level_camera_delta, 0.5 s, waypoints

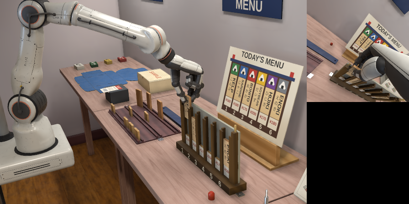R 95 498 1332, 4 100 1, 91 -4 42, 6, tips 21 52 177, 34 80 178, 9 79 178, -15 61 79, -31 60 72. Base. Camera 732, -3 36 93, 100 8 0

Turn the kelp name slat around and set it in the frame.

R500500499500500500512t500493500i499507500m500509500r500499502l500499502 B500500500
